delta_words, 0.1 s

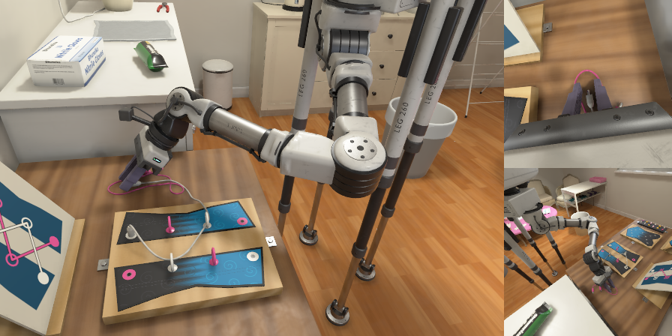R -254 488 616, -61 76 -21, -33 0 94, 24. Base. Camera 505, 4 58 82, 100 -6 0

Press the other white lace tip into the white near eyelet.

R right 0 tipaway 0 open 6 B500500500
